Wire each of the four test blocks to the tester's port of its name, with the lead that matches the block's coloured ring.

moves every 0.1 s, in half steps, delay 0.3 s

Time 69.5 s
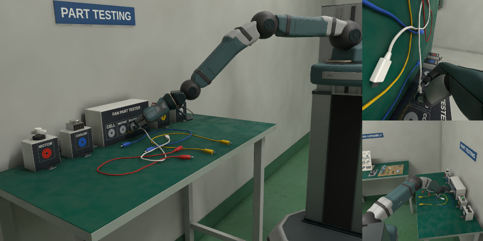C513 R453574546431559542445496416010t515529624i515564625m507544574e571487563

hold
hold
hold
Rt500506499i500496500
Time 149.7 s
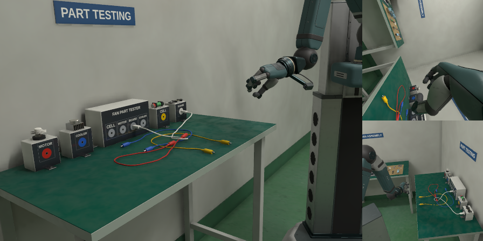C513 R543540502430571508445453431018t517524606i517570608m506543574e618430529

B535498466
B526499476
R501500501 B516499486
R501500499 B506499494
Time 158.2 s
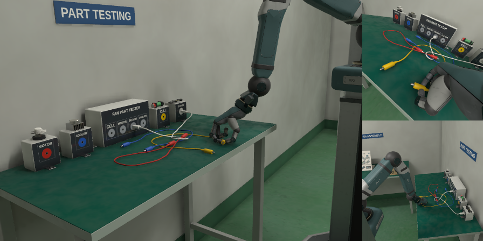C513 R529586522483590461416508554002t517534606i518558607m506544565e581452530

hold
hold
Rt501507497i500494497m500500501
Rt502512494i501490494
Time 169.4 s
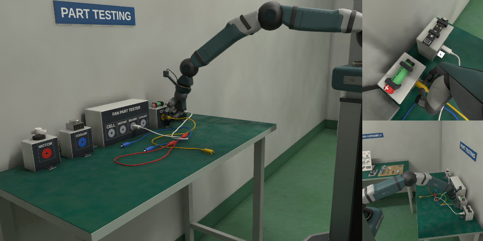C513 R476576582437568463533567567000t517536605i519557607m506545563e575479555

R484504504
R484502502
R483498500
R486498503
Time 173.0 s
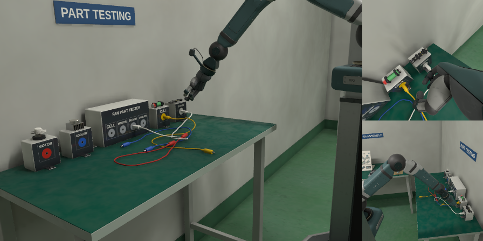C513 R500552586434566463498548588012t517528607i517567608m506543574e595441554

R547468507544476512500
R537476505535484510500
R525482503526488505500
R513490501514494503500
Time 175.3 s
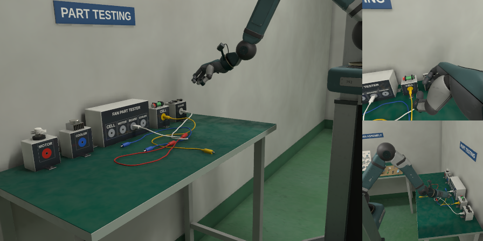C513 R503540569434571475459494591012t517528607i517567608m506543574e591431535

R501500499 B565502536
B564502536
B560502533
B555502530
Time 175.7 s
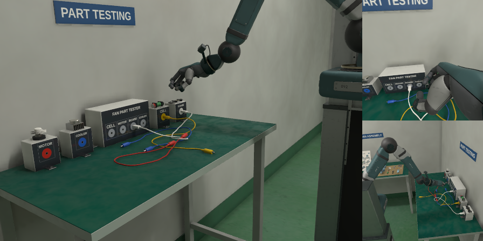C513 R479540526438571467448495585012t517528607i517567608m506543574e572431507

B547501526
B539501521
B528501516
R501498504 B517501510
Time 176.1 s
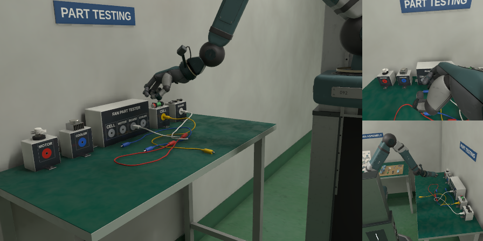C513 R465540494441571462441494581012t517528607i517567608m506543574e559431480

B508500502
B509500494
B519500486
B533500477
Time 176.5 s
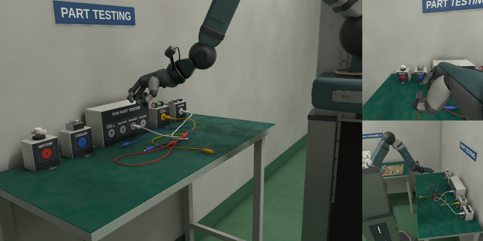C513 R460540478442571459438494578012t517528607i517567608m506543574e555431471

B545499468
R499502499 B554498462
B559498459
B561498459
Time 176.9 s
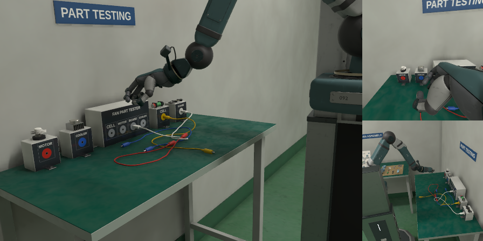C513 R455540477440571462442494581012t517528607i517567608m506543574e548431463

B561498459
R500500503 B557498461
B550498466
B540499473
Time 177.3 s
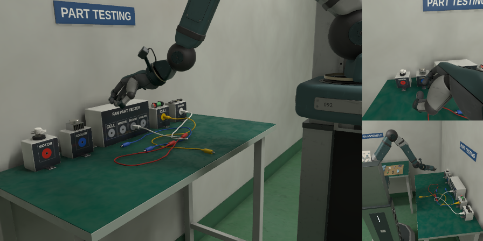C513 R443540474436571470452494588012t517528607i517567608m506543574e533431449

B528499482
R501498499 B515500490
hold
hold
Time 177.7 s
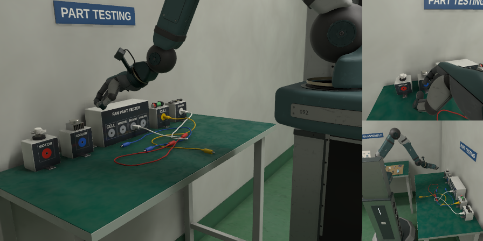C513 R433540474434571476461494592012t517528607i517567608m506543574e522431441

R501500501
hold
hold
hold
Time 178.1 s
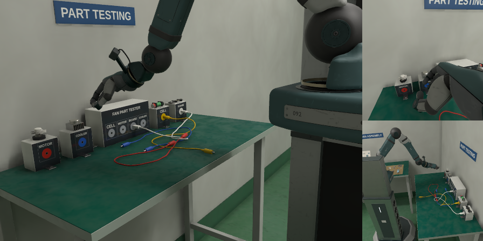C513 R432540474433571477462494592012t517528607i517567608m506543574e521431441

hold
R516514501500500497500t500498500i500502500
R534530500499502493500
R552548501497504492500t500498500
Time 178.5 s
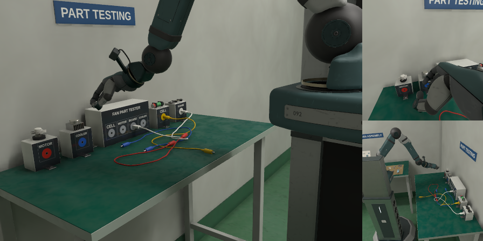C513 R432540474433571477462494592012t517528607i517567608m506543574e521431441

R567562504497504489500
R572566504497504486500
R575566504497506486500
R575568504497506486500
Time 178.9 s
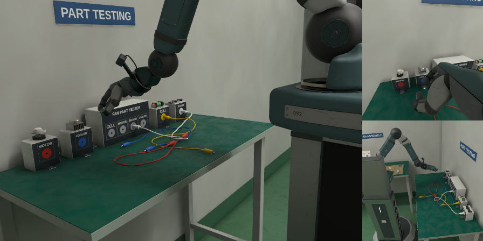C513 R441548474437574477463497593014t517526607i517568608m506543574e520433443

R574568505496506487500
R567562504496506487500
R559554505497506489500
R547542504497504492500
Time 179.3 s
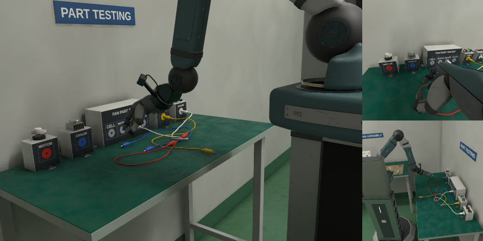C513 R457563475444580478467503594015t517526607i517568608m506543574e518438449

R534530503499504493500
R521518501499502496500
R511510503
hold
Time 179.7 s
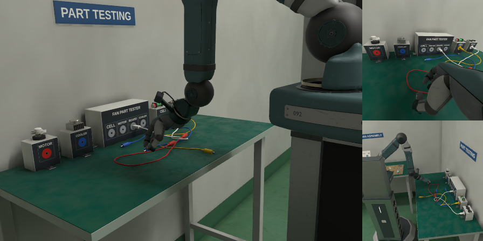C513 R469574475449583478471508595015t517526607i517568608m506543574e516443454

R501500501
hold
hold
hold
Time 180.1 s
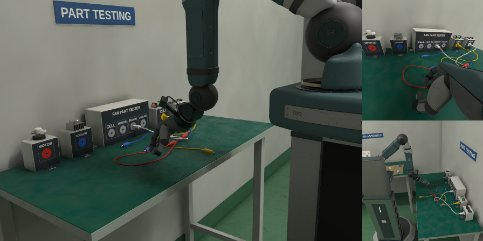C513 R471576476450584478472508596015t517526607i517568608m506543574e516444455

hold
hold
R500498500
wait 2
R501500501
hold
R496502501t500501500i500499500
R482510504t501506498i501494498m500500499
R466520509500498500500t500503500i500497500m500501500
R461528512499496499500t500507497i501493497m500500499
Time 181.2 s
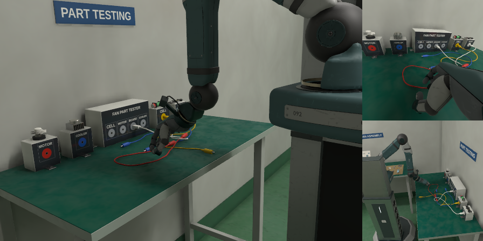C513 R471576476450584478472508596015t517526607i517568608m506543574e516444455

R461528512t500499501i500500501m500500501
R476528507t500503499i501495498m500500499
R493528501t500497501i500502501m500500501
R500522500
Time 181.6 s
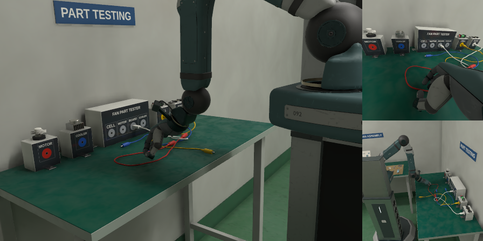C513 R463581478451584476470509595006t518532605i518562606m506543573e512449456

R500514500t500497501
R501508501i499502501
hold
R501504499
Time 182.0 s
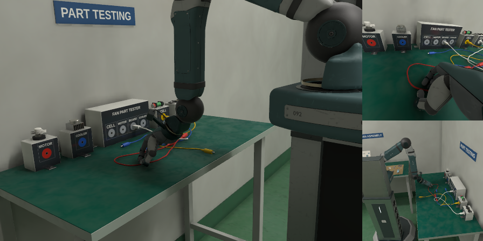C513 R462586478450584476470509595009t518530606i518563607m506543574e509454458

Ri499503502
Rt500505500i500498502
Ri500497502
hold
Rt500503500i500496501
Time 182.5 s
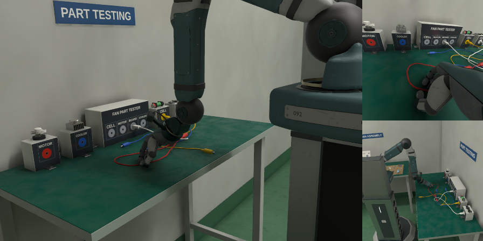C513 R462586478450583477470509595008t518530606i518563606m506543574e509454458

Ri500496501
Rt500502500i500496501
Rt500497500i500496501
Rt500496500i500496501
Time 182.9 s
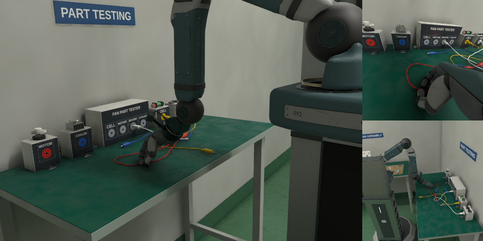C513 R462586479450583477470509595001t518535607i519558607m506543574e509454458

Ri500496501
Rt500501500i500501500
Rt501506498i501498498m500500498
Rt501510496i501495496m500500497
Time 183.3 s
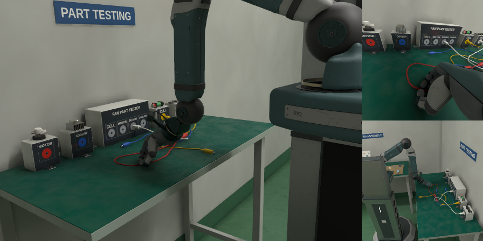C513 R462586479450583477470509595001t517532606i519553607m507543574e509454458

Rt501511495i501492496
Ri501493497m500500497
Rt500508496i501493497m500500497
Rt501508496m500500497
Rt500509496i501492496m500500497
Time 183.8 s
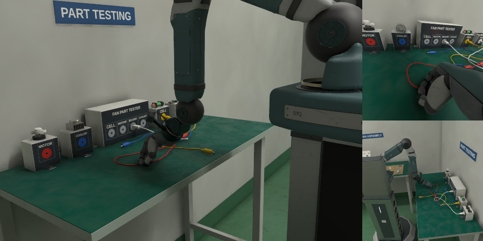C513 R462586478450584477470509595000t518539605i520551605m507543571e509454458

Rt500508496i500494497m500500497
Rt500509495i500493496m500500497
R501500499t501510495i501492495m500500497
R501492499m500500497
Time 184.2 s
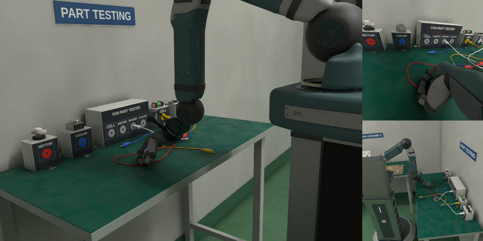C513 R462586478450584476470509595000t518539605i521549606m507543568e509454458

R500482494500498500500m500501498
R493482479500494500500i502491495
R485488461500490500500m500501499
R484496451500488500500t502510495m500501499
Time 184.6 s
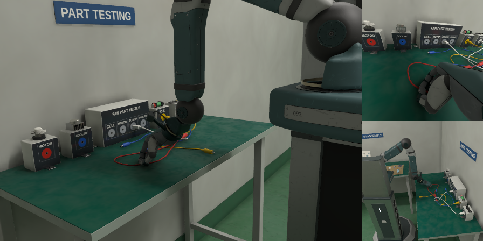C513 R462585478450584476470509595000t517540605i520549606m507544564e510452457

R483498449500488500500i502492495
R481498448500488500500t502511494
R481498448500488500500
R484500451500488500500t501507497i501495497m500501498
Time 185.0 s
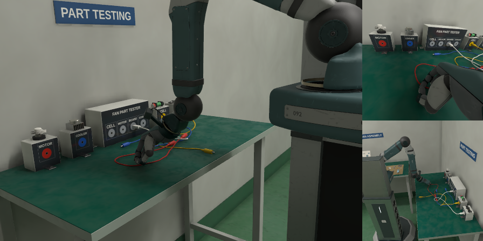C513 R460583469452584473463509593000t517540606i520549607m507545563e508451451

R485500455500490500500t500502499i500500499
R488498466500492500500t500501499i500501500m500500501
R491498475500494500500t501500499m500498504
Rm500498505
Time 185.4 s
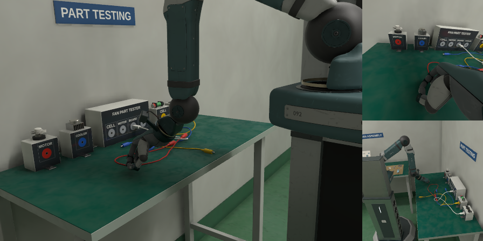C513 R456583459455584469455509589000t517540606i519549607m507546562e505450446

Rm500499504
R499500499m500500503
hold
R501500504
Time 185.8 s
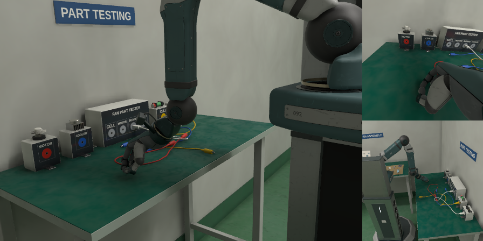C513 R455582455456584467452509587000t517539606i519551607m507544565e505450444

R509492523500506500500t500498500i500503500m500500502
R516486547500512500500t500492501i499511501m499501503
R523488565500516500500t500489501i498516501m499501504
R526494576500518500500t500489502m500500505
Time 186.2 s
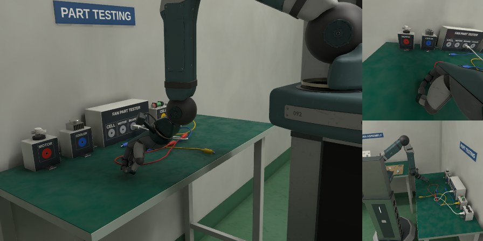C513 R456582456456584468453509588000t518538606i519551607m507544568e505450445

R523500573500518500500t500494501m500499504
R522504563500516500500t499497500m500499503
R517510545500510500500t500500499i500500499
R512514528501506501500
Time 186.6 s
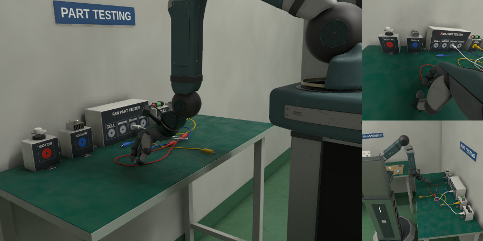C513 R460580471452584474465509593014t517527607i518567608m506544573e510448452

R506518517
R501520507500502500500
R501520501
R501514501
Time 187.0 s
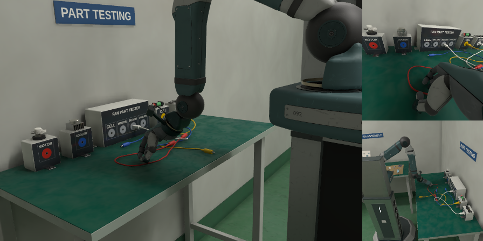C513 R462583478450583477470509595013t517527606i518567607m506544574e511451457

hold
R501504499i499501501
hold
Ri499502502
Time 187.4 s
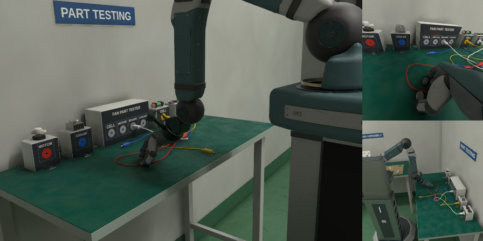C513 R462586479450583477471509595013t517527606i518566607m506544574e509454458

R501504496i499502502
R503504483499496499500
R504504465499494499500i499502502
R500504446499490499500
R494506435499488499500i499501501
R485506429499484499500i499500501
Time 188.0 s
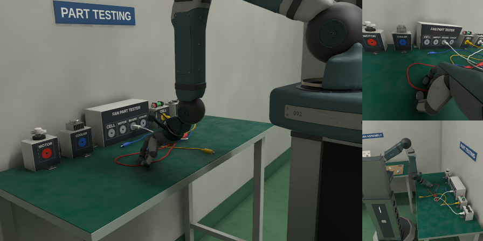C513 R463585476450584476468508595014t517527606i517568608m506544574e509453457

R482506424499482499500
R477506421499482499500
R475506422497482500500
R475506425497482500500i499499501
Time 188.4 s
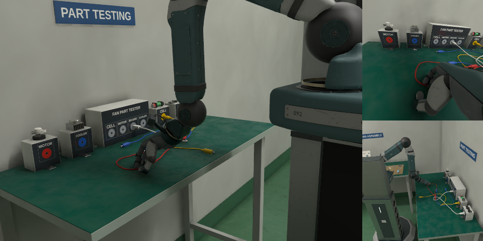C513 R461585462454584471458508591014t517527606i517568608m506544574e505453450

R478506434499484499500
R485506458499490499500
R493504479
Ri499499501
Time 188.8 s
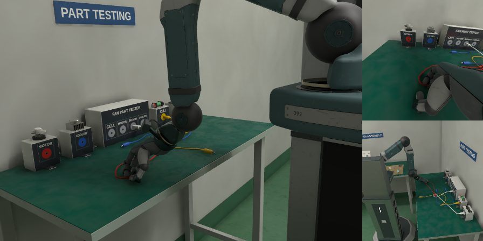C513 R456585448458584465447508584014t517527606i517568608m506544574e502453442

hold
R498506490
R491504472499494499500
R483502444499486499500
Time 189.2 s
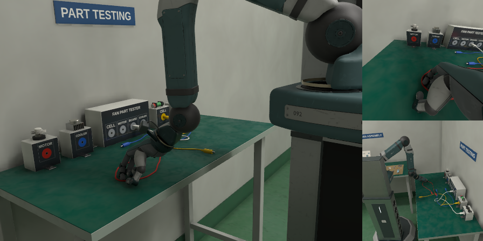C513 R456585446458584465446508584013t517527606i517567608m506544574e501453440

R474502424500482500500
R471502418500480500500
R471502415499480499500
R471502413499480499500
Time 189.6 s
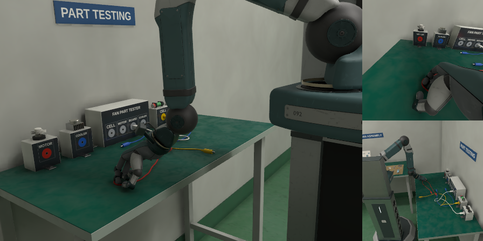C513 R453585437461584461440508579013t517527606i517567608m506544574e500453435

R471502415500480500500
R472502422500482500500
R480502441500486500500
R488502461500492500500
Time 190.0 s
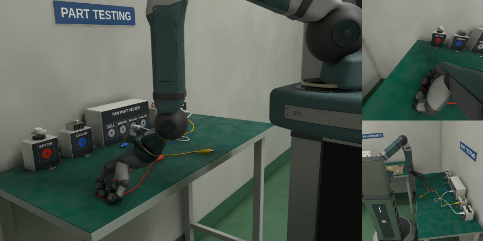C513 R447585420467584456429508570013t517527606i517567608m506544574e498453424

R497502486499498499500
R503500508499504499500
R506488517
R504474518500504500500i500501499
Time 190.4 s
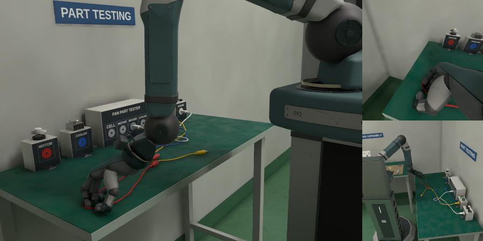C513 R444585413470584454425509565013t517527606i517566608m506544574e497454420

R510454538500510500500
R519442566500516500500
R516456555500514500500
R507482524
